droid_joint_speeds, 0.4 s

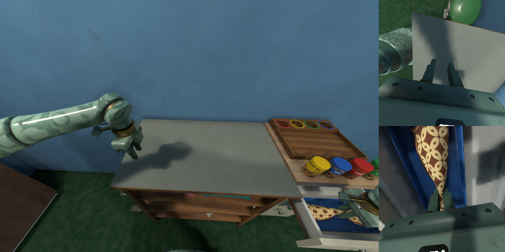R joints 20 82 -50 78 106 -57 -83, 328 -606 37, 1 0 -100, 100 1 1, 9. L joints 85 52 -81 115 -135 110 115, 450 227 233, -1 -1 -100, 100 -3 -1, 30. Torso joints 273. Base. Camera 175 4 653, 72 4 -70, 5 -100 0

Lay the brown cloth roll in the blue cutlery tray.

[0.01, -0.10, 0.00, -0.11, -0.04, 0.01, -0.04, 0.96, 0.00, 0.00, 0.00, 0.00, 0.00, 0.00, 0.00, 0.73, 0.000, 0.000, 0.000, 0.000]
